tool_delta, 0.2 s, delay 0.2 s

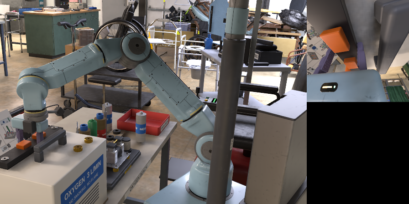R -335 474 935, 1 100 -1, 95 -1 -32, 60. Base. Camera 735, 1 32 95, 100 -4 0

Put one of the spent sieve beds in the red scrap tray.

R508502459500500500500
